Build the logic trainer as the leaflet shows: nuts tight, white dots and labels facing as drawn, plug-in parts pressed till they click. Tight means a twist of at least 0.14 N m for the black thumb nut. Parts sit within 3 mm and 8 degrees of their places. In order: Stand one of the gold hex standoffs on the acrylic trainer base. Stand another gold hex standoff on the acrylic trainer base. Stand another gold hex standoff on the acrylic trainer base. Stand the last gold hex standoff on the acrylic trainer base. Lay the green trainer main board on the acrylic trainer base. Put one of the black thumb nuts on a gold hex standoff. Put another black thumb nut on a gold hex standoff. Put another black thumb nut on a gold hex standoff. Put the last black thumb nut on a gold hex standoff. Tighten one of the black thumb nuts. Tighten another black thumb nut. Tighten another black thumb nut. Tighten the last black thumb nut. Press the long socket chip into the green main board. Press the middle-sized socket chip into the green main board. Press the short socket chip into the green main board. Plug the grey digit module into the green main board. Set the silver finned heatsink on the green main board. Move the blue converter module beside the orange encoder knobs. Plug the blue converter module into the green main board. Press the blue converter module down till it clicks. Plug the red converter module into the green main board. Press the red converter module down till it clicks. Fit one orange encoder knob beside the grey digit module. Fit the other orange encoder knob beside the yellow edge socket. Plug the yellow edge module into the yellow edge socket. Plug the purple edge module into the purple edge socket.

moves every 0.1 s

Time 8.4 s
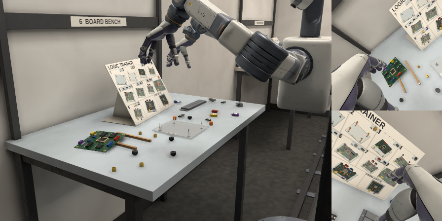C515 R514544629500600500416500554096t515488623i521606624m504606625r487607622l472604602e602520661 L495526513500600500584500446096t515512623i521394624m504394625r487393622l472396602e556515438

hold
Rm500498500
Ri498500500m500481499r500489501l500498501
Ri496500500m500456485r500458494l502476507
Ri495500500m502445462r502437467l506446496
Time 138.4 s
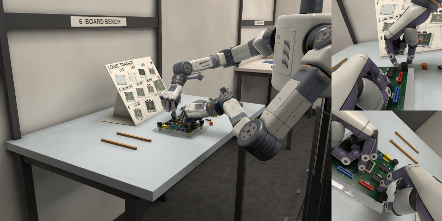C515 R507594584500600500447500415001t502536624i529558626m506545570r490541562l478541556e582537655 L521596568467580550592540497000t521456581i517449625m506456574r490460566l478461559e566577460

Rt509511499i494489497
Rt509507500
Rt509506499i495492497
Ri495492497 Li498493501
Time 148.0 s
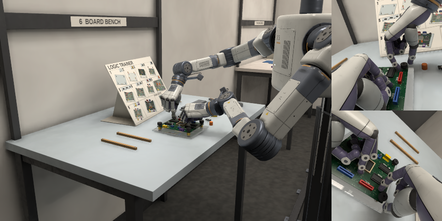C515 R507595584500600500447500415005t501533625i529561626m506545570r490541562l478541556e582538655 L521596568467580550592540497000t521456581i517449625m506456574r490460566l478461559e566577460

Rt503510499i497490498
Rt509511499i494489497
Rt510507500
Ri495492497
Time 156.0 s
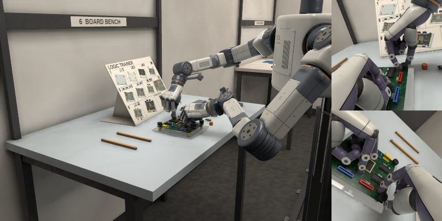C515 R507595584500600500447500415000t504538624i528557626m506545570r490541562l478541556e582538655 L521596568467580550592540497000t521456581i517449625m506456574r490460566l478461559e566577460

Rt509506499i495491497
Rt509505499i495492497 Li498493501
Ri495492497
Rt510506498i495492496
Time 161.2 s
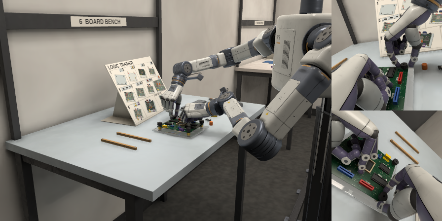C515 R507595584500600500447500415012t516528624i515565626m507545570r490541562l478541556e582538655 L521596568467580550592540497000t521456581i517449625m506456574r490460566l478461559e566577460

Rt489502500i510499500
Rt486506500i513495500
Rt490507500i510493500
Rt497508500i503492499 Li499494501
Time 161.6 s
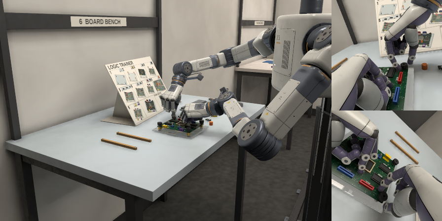C515 R507595584500600500447500415003t502534624i529560626m506545570r490541562l478541556e582538655 L521596568467580550592540497000t521456581i517449625m506456574r490460566l478461559e566577460

Rt505510499i497490498
Rt509511498i494489496
Rt509506499i494491497
Rt509505499i495492497
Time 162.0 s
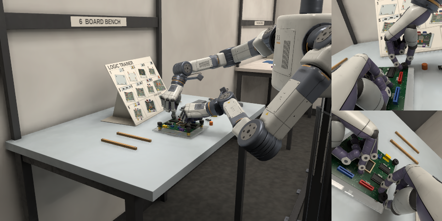C515 R507595584500600500447500415000t505537624i526558626m506545570r490541562l478541556e582538655 L521596568467580550592540497000t521456581i517449625m506456574r490460566l478461559e566577460

Rt509506499i495492497
Rt510507498i495492497 Li498494501
Rt510507497i495491496
Rt511508497i495491496
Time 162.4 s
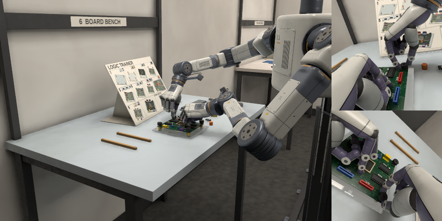C515 R507595584500600500447500415003t509535624i522561626m506545570r490541562l478541556e582538655 L521596568467580550592540497000t521456581i517449625m506456574r490460566l478461559e566577460

Rt510509497i495490496
Rt509510497i496489496 Li498493501
hold
Rt503499500i498500500
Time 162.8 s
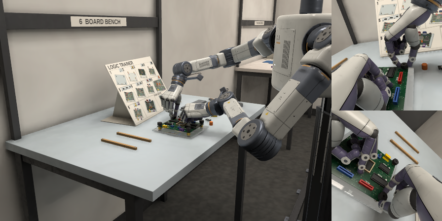C515 R507595584500600500447500415005t514533625i516562626m506545570r490541562l478541556e582538655 L521596568467580550592540497000t521456581i517449625m506456574r490460566l478461559e566577460

Rt502496500i499503500
Rt502495500i500504500
R498502501t498497500i502503500
Rt492500500i508500500
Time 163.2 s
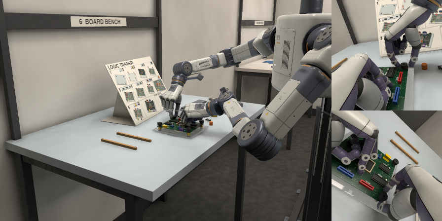C515 R507595584500600500447500415012t514528625i517566626m507545570r490541562l478541556e582538655 L521596568467580550592540497000t521456581i517449625m506456574r490460566l478461559e566577460

Rt487504500i512496500
Rt487507500i512494500
Rt494508499i506493499
Rt502509499i499491498
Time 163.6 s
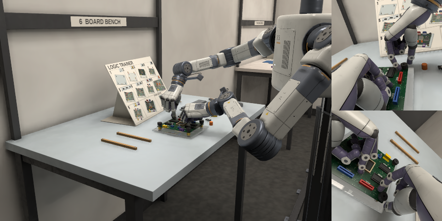C515 R507595584500600500447500415001t501535624i529559626m506545570r490541562l478541556e582538655 L521596568467580550592540497000t521456581i517449625m506456574r490460566l478461559e566577460

Rt508511498i494489497
Rt509510499i494489497
Rt509506500i495492498
Rt509505499
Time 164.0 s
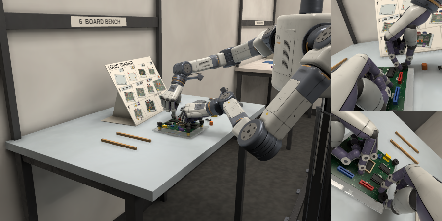C515 R507595584500600500447500415000t505537625i526558626m506545570r490541562l478541556e582538655 L521596568467580550592540497000t521456581i517449625m506456574r490460566l478461559e566577460

Rt510506498i495492496
Rt510507497i494491496
Rt510508497i494491496
Rt510509497i495490496 Li498494501
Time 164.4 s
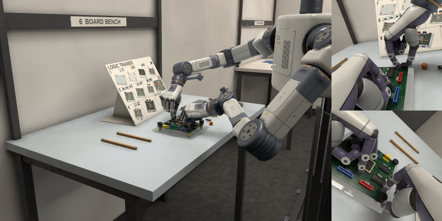C515 R507595584500600500447500415004t510534624i520561626m506545570r490541562l478541556e582538655 L521596568467580550592540497000t521456581i517449625m506456574r490460566l478461559e566577460

Rt510510496i497489496
Ri498489496
hold
Rt503498500i499502500
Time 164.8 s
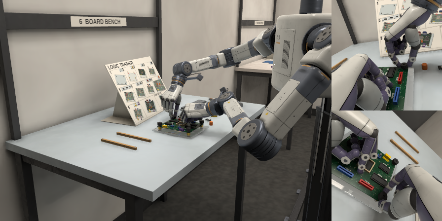C515 R507595584500600500447500415005t515533624i515562626m507545570r490541562l478541556e582538655 L521596568467580550592540497000t521456581i517449625m506456574r490460566l478461559e566577460

Rt502495500i499505500
Rt500495500i500504500
Rt494498500i505502500
Rt488502500i511498500
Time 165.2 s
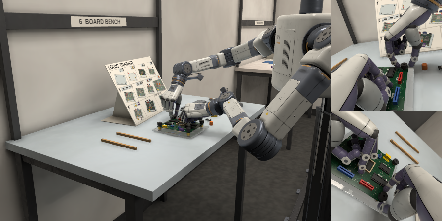C515 R507595584500600500447500415012t512528624i518566626m506545570r490541562l478541556e582538655 L521596568467580550592540497000t521456581i517449625m506456574r490460566l478461559e566577460

Rt487506500i513494500
Rt491507500i509493500
Rt499509500i502492499
Rt506511499i496490497
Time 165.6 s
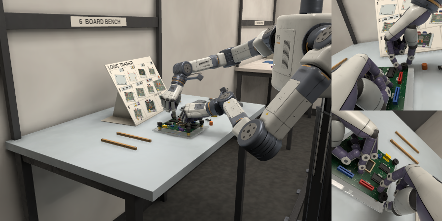C515 R507595584500600500447500415000t503537624i529558626m506545570r490541562l478541556e582538655 L521596568467580550592540497000t521456581i517449625m506456574r490460566l478461559e566577460

Rt509511498i493488496
Rt509506499i494491497
Rt509505499i495492497
Rt510506499i496492497
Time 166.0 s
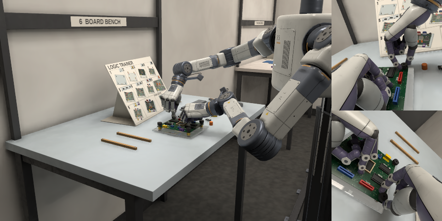C515 R507595584500600500447500415000t505537624i525559626m506545570r490541562l478541556e582538655 L521596568467580550592540497000t521456581i517449625m506456574r490460566l478461559e566577460

Rt510507498i496492497
Rt510508497i495491496
Rt510508497i494490496
Rt510509497
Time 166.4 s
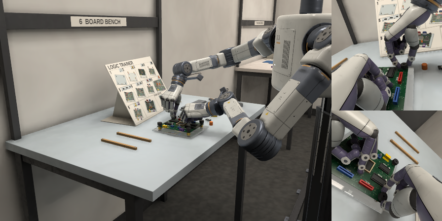C515 R507595584500600500447500415004t511534624i519561626m506545570r490541562l478541556e582538655 L521596568467580550592540497000t521456581i517449625m506456574r490460566l478461559e566577460

Ri497489496
Rt507511496
Rt503499500i498501500
Rt503496500i499504500
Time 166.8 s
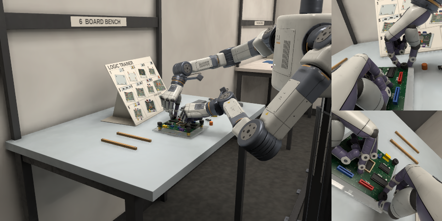C515 R507595584500600500447500415007t515532625i515563626m507545570r490541562l478541556e582538655 L521596568467580550592540497000t521456581i517449625m506456574r490460566l478461559e566577460

Rt501495500i499504500
Rt497497500i503502500
Rt490500500i509499500
Rt487505500i513496500
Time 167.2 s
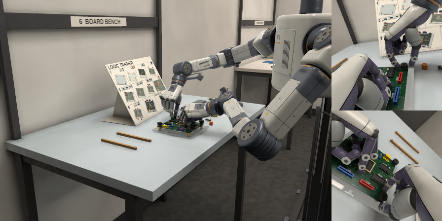C515 R507595584500600500447500415011t509529625i521565626m506545570r490541562l478541556e582538655 L521596568467580550592540497000t521456581i517449625m506456574r490460566l478461559e566577460

Rt488507500i511494500
Rt496508499i505493499
Rt504510499i498491498
Rt509511498i494489497
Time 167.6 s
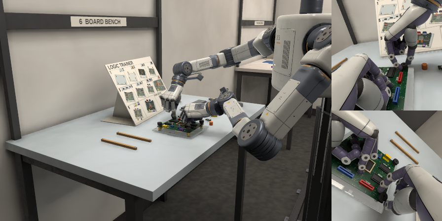C515 R507595584500600500447500415000t504538624i528557625m506545570r490541562l478541556e582538655 L521596568467580550592540497000t521456581i517449625m506456574r490460566l478461559e566577460

Rt509507500
Rt509505499
Ri495492497
Rt509506498
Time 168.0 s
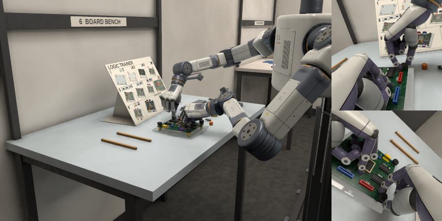C515 R507595584500600500447500415000t506536624i525559626m506545570r490541562l478541556e582538655 L521596568467580550592540497000t521456581i517449625m506456574r490460566l478461559e566577460

Rt510507497i494492496
Rt510508497i494491496
Rt511509497i495490496
Ri496489497
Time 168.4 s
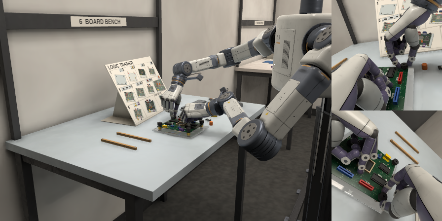C515 R507595584500600500447500415005t512533624i518561626m506545570r490541562l478541556e582538655 L521596568467580550592540497000t521456581i517449625m506456574r490460566l478461559e566577460

Rt508511497
Rt503499500i498500500
Rt502497500i499502500
Rt502495499i500504499
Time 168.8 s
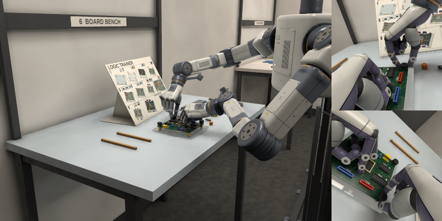C515 R507595584500600500447500415008t515530625i515564626m507545570r490541562l478541556e582538655 L521596568467580550592540497000t521456581i517449625m506456574r490460566l478461559e566577460

Rt500497499i502503499
Rt493499500i507501500
Rt487503500i511497500
Rt487506500i512494500
